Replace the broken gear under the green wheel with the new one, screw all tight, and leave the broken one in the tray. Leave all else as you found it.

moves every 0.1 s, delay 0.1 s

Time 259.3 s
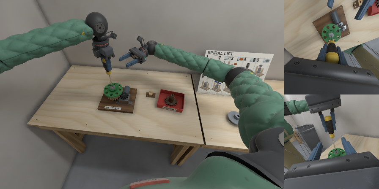C549 R477609404420507440440500580062e620602357 L459607389500600498575499434029e355561318 E482549

L500498499500443500500
L500498499500443500500e503505502
R500498499 L500499498500444500500
L499499498500443500500
L499499499500443500500
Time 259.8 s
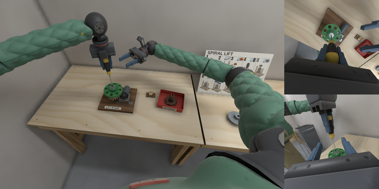C549 R477609404420507440440500580062e620602357 L459607389501600499596499529029e355563317 E482549

L499498499500443500500
L500498499500444500500
L500499499500450500500
L500503499500469500500
L499506498500491500500
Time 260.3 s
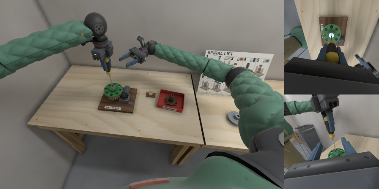C549 R477608404420507440440500580062e620602357 L459607389502600501530499596029e355566317 E482549

L499505498500505500500
L499501498500517500500
L499501499500534500500
L500501499500550500500e501496502
Re493500504 L500501498500557500500
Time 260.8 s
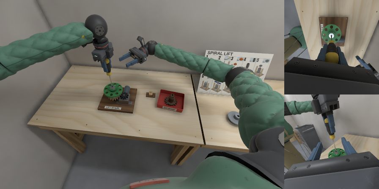C549 R477608404420507440440500580062e620602357 L459609390501600500544499590029e355567317 E482549

L500501498500558500500
L499501498500558500500
L499501498500559499500
L499501498500559499500
L499501498500559500500
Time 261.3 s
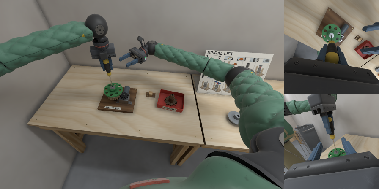C549 R477608404420507440440500580062e620601358 L459609390501600499599499510029e355563318 E482549

L500501498500559500500
L500501498500558500500
L499501498500558500500
L499501498500558500500
L499501498500560500500
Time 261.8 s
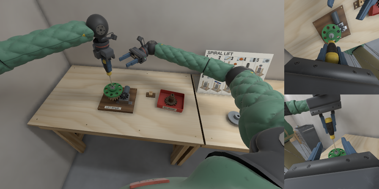C549 R477608404420507440440500580062e620601358 L459609389500600499561499420029e355561318 E482549

L499501498500559500500
L499501498499559500500
L499501499499560500500e503496503
L499501498500559500500
L499501498500559500500
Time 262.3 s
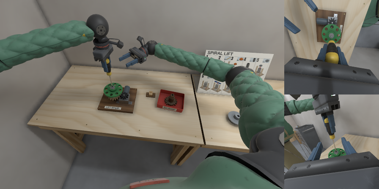C549 R477608404420507440440500580062e620601357 L459609390499600499462499407029e355559318 E482549

L499501498500560501500
L499501499500559501500
L499501499500559500500
L499501499500560500500
L499501499500554500500
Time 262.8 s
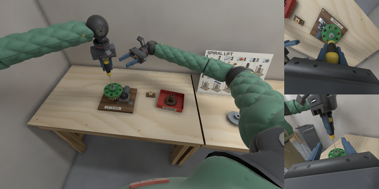C549 R477609404420507440440500580062e620601358 L458609390499600501401499485029e354557318 E482549

L500501498500534501500
hold
L499501498501503500500
hold
L499501499500501500500
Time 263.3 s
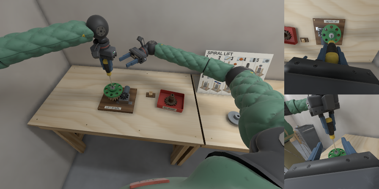C549 R477609404420507440440500580062e620601357 L459609389499600501406499534029e354557318 E482549

L499500499
L499496499
L499493498500495500500
L499492498501476500500
L500495498501456500500
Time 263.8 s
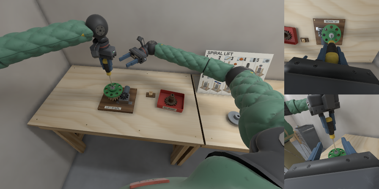C549 R477609404420507440440500580062e620601357 L458608389499600501405499532029e354556318 E482549

L500498498500446500500e506502505
L500499498500444500500
L499498499500444500500
L499499498500444500500
L499498498500443500500
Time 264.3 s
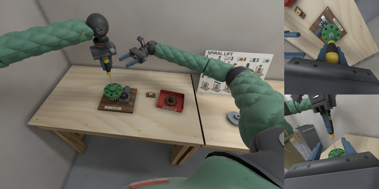C549 R477609404420507440440500580062e620601357 L459607389498600500416499446029e355556318 E482549

L500498498500441500500
L500498498501441500500
L500498498501441500500
L499498498500441500500e504505503
L499498499500441500500
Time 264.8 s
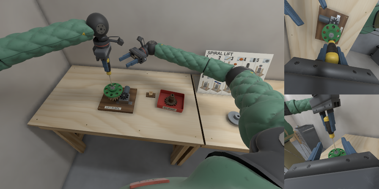C549 R477609404420507440440500580062e621601357 L459607389499600499503499400029e355559318 E482549

L500499499500440500500
L500499498501443500500
L500499498500443500500
L499498498500443500500
L500498499500443500500
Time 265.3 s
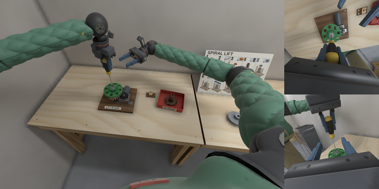C549 R477608404420507440440500580062e621601357 L459607389500600498587499451029e355561318 E482549

L500498499501443500500e503505502
L500498499500444500500
L499498498500443500500
L499499498500444500500
L499499499500443500500
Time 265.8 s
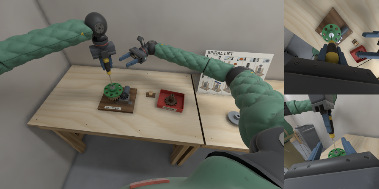C549 R477608404420507440440500580062e621601357 L459607389502600499588499547029e355563317 E482549

L499498499500444500500e503505502
L500499499500451500500
L500503498500471500500
L500506498500491500500
L499504499500505500500
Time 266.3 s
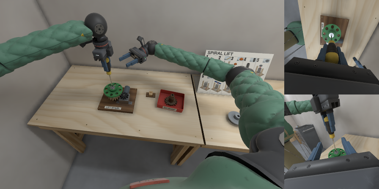C549 R477608404420507440440500580062e621601357 L459608389501600501522499598029e355565317 E482549

L499501499500516500500
L499501499500534500500
L499501498500550500500
L499501498500558500500
L500501498500558500500
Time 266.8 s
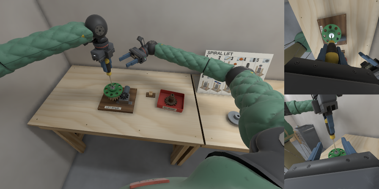C549 R477608404420507440440500580062e620601358 L459609390501600500560499580029e355564318 E482549

L500501498500560500500
L499501498500559499500
L499501498500560499500e503497503
L499501498500558499500
L500501498500559500500
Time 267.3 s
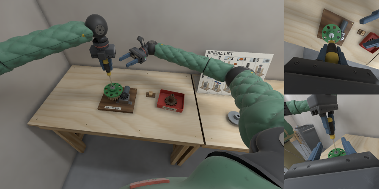C549 R477608404420507440440500580062e620601357 L459609389501600499599499490029e355562318 E482549

L500501498500559500500
L500501498500560500500
L499501498500559499500
L499501498499559499500
L499501498499558500500
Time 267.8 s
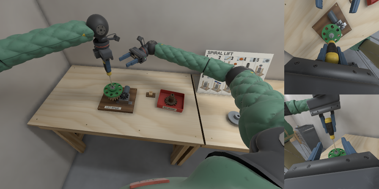C549 R477608404420507440440500580062e620601357 L458609389499600499542499409029e355559318 E482549

L500501498500559500500
L500501498500559500500e502497502
L499501498499560500500
L499501499499559500500
L499501498499559500500
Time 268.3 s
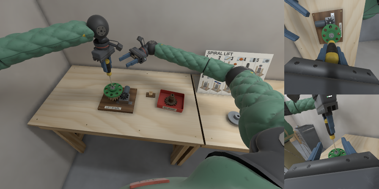C549 R477609404420507440440500580062e620601358 L458609390498600500444499417029e355557318 E482549

L500501498500559500500
L500501498500560500500
L499501498500560500500
L499501499500555500500
L499501499500533500500
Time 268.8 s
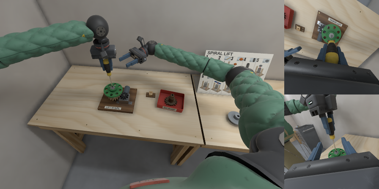C549 R477609404420507440440500580062e620601357 L459609390499600501400499507029e354556318 E482549

hold
hold
L500500498
L499496498
L499493498500497500500
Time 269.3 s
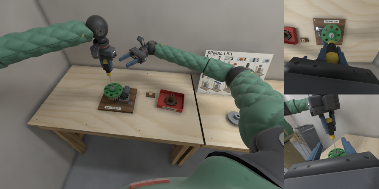C549 R477609404420507440440500580062e620601358 L459609390500600501406499534029e354556318 E482549

L499492499500478500500
L500495498500458500500e506500505
L500498498500446500500
L499498498500444500500
L499499498500444500500
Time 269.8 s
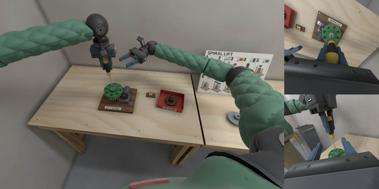C549 R477609404420507440440500580062e621601357 L459608389499600501401499485029e354555318 E482549

L499498499501443500500
L500499498500442500500
L500498498500441500500
L500498498500442500500e505505504
L499498498501441500500
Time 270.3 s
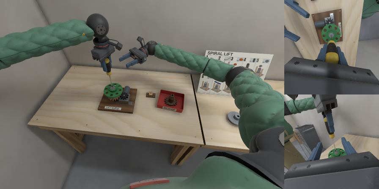C549 R477609404420507440440500580062e621601357 L459608389498600499460499408029e355558318 E482549

L499498498501441500500
L499498498500440500500
L500498499500441500500e504506503
L500499499500442500500
L500499499500442500500
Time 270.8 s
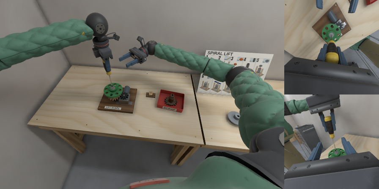C549 R477609404420507440440500580062e621601357 L458607389499600498559499419029e355559318 E482549

L500499498500443500500
L500498498500444500500e504504503
L500498498500445500500
L499498499500444500500
L499499499500443500500
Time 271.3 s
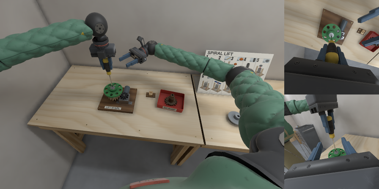C549 R477609404420507440440500580062e621601357 L459607389501600498600499507029e355560318 E482549

L500498499500444500500
L500498498500444500500
L500498498500443500500
L499499499500447500500
L499503499500467500500
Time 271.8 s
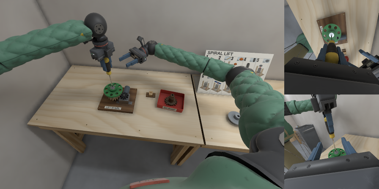C549 R477608404420507440440500580062e621601357 L459607389502600500548499587029e354563317 E482549

L499506499
L499504498500504500500
L500501498500514500500e503498503
L500501498500533500500
L500501499500549500500
